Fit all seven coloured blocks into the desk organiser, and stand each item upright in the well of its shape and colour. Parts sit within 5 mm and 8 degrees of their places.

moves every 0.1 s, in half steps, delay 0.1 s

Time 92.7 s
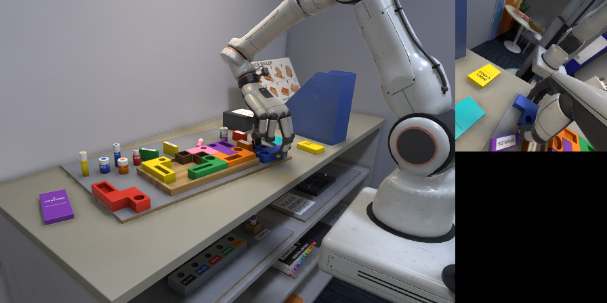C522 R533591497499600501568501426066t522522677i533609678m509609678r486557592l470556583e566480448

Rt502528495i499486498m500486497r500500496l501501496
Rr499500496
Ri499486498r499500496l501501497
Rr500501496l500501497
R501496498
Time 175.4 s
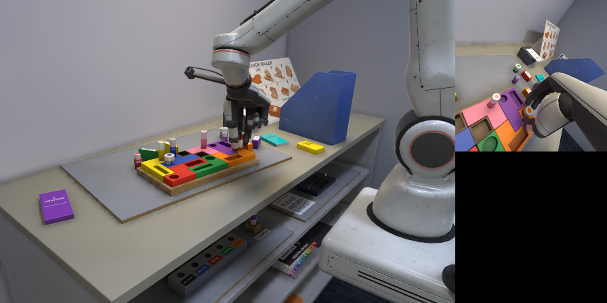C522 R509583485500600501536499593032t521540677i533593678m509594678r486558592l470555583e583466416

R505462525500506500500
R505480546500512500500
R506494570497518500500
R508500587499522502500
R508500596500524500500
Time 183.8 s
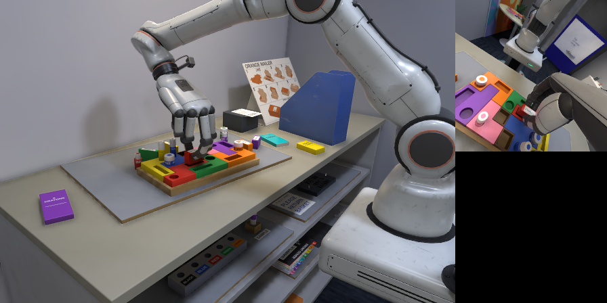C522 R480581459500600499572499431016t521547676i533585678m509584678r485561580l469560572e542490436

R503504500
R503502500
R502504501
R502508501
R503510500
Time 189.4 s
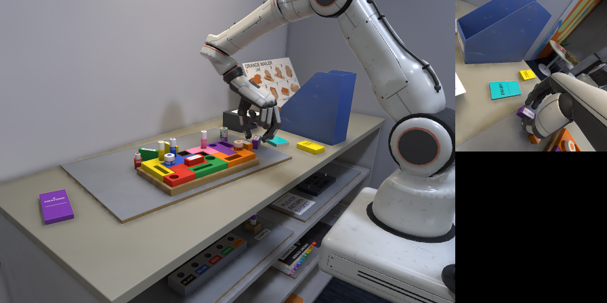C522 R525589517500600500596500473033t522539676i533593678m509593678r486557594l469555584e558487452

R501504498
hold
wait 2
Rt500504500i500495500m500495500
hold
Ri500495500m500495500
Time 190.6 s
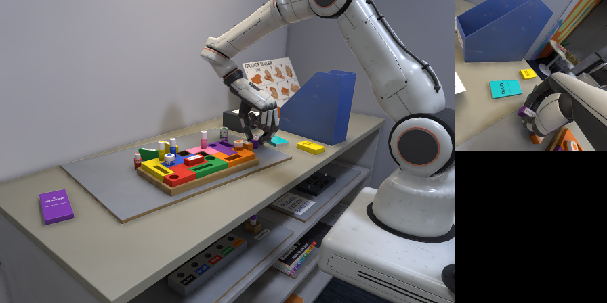C522 R525590517500600500596500473019t522544676i534584678m509584678r486557594l469555584e558487452

Rt501506498i499498498m500498498r500500498l501500499
Rt501511497i499496498m500496497r500500496l501501496
Rt501512497i499495498m500495497r500500496
Ri499494498r500500496l501501496
Ri499493498m499494498r500500496l501501497
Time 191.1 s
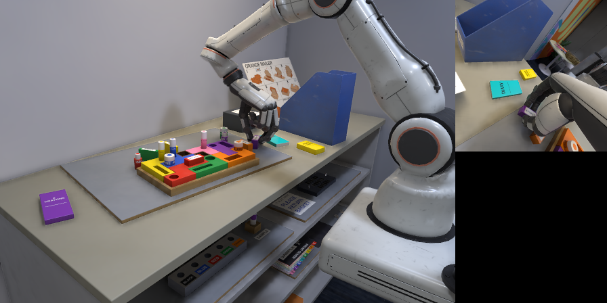C522 R525590517500600500596500473016t522546676i533583678m509583677r486557591l470556581e558487452

Rr500500496l501501497
Rr500501496l500501497
R501492498i499494498m500495498r500501496l500501497
R501482498500498500500
R495462496500494500500t501511497r500501496l500501497
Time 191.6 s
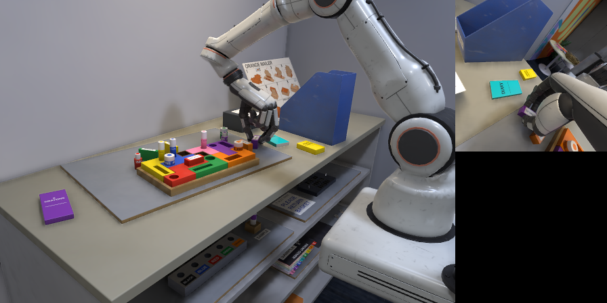C522 R525590517500600500596500473016t522545676i534582678m508583678r486558585l470558576e558487452

R488442490500486500500
R482442485500478500500
R477460478500470500500r499502498l500501499
R472482474501466498500
R469494474503464500500
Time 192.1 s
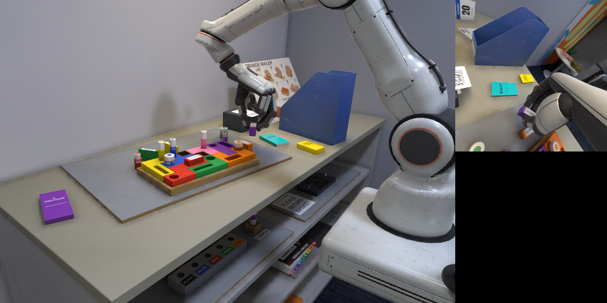C522 R521578514499600500599501490016t522545676i534582678m509583678r486559581l469559573e560482446

R469498474502464501500
R469498474500466500500
R469498474500464500500
R469498474500464500500
R471498473502464501500
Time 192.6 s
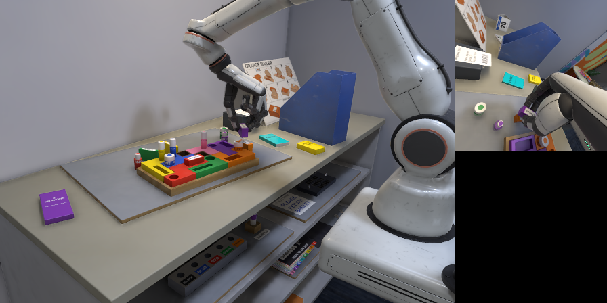C522 R512578507500600501597500523016t522545676i534582678m509583678r485560580l469560573e560479437

R471498476502464501500
R469496474500464500500
R469498474500464500500
R474500475502466501500
R478502479500470503500
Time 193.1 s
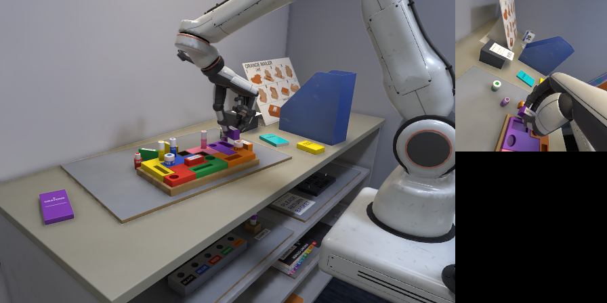C522 R503578500500600501584499555016t522545676i534582678m509583678r485560580l469560573e562475430

R483504486500480503500
R491508492500488500500
R498508496
hold
R503500500
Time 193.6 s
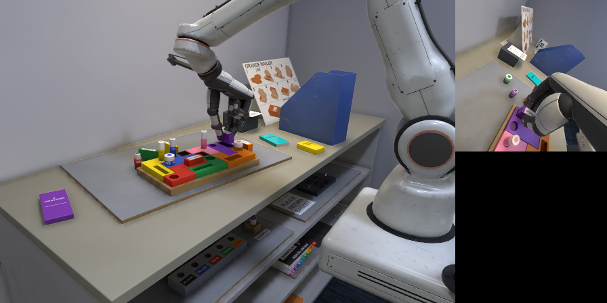C522 R499579497500600502573499569016t522545676i534582678m509583678r485560580l469560573e563474427

hold
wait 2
R503502500499500502500
R502506501497500503500
R502506501497502503500
R503504500
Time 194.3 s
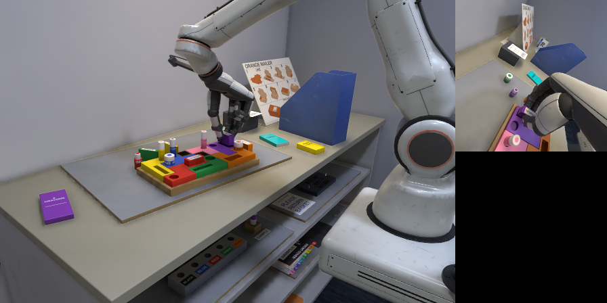C522 R499581497499600501573501569016t522545676i534582678m509583678r485560580l469560573e563474427

R503504500
R503504500
R503506500
R503508500
R503498500
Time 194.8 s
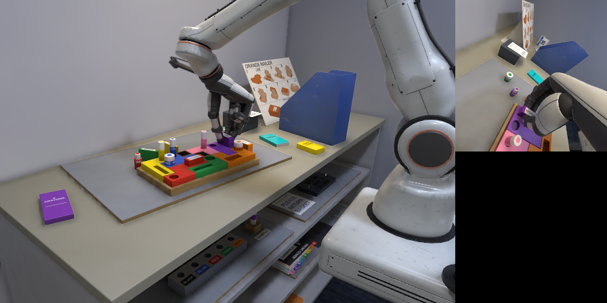C522 R499582497498600500573501568016t521545676i533582678m509583678r485560580l469560573e563474428

hold
R500496500
R500498500
hold
hold
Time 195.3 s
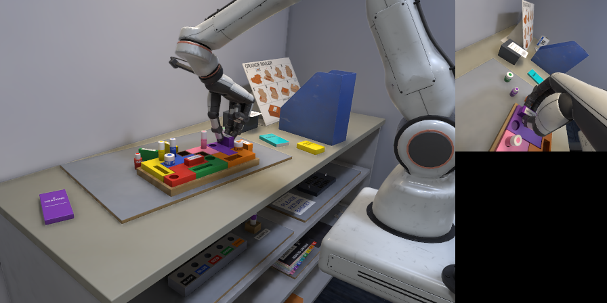C522 R499582497498600500573501568016t521545676i534582678m509583678r485560580l469560573e563474428

R503496500
R503492500
R503490500
hold
R501494498
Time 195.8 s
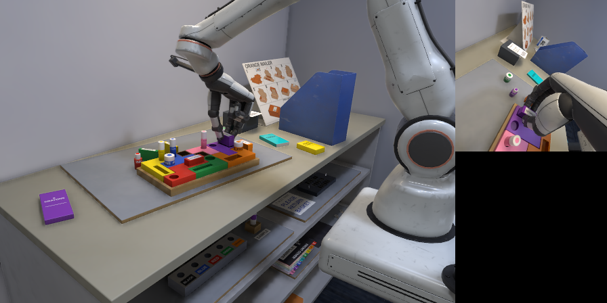C522 R499581497498600500573501568016t521545676i534582678m509583678r485560580l469560573e563474427

hold
Rt502512497i499495499r500501499
R502498501
hold
R503498500
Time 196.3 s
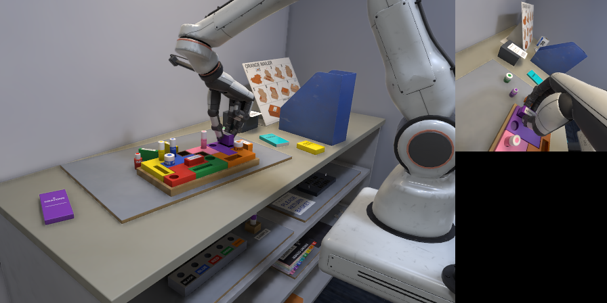C522 R499580497498600500573501568016t522546676i534583678m509583678r486561580l469560572e563474427

hold
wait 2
R501500498501498498500
R501502498501498496500
R501504498
R501504498501500498500
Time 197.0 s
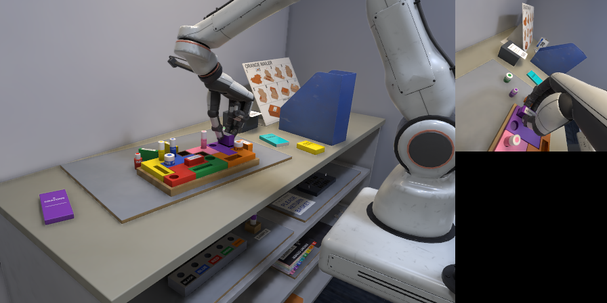C522 R499581497500600501573500569016t522546676i534583678m509583678r486561580l469560572e563474427

R503504500
R503504500
R503506500
R501510498
R503498500
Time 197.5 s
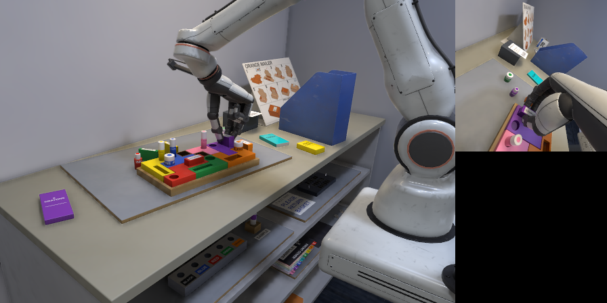C522 R499582497500600501573499569016t522546676i534583678m509583677r486561580l469560572e562475428

hold
hold
R501498498
hold
hold
R503496500
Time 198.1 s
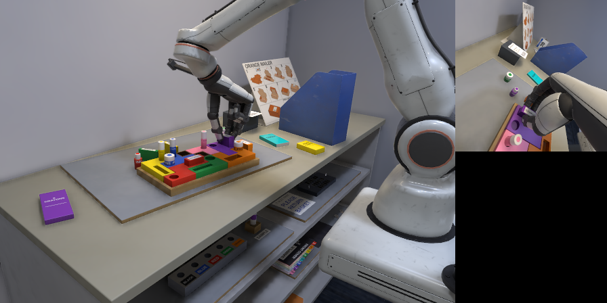C522 R499582497500600501573499569016t523546676i534583678m509583678r486561580l469560572e562475428

R503492500
R503490500
R501492498
R501494498
hold
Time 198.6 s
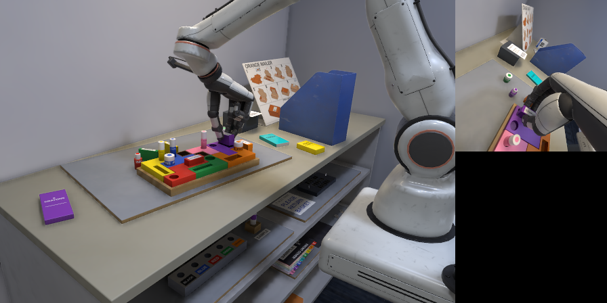C522 R499581497500600501573499569016t523546676i534583678m509583678r486561580l469560572e562474427

R502496501
hold
hold
hold
R503500500503498503500t500511497i499493498m500496499
R504502498509496508500
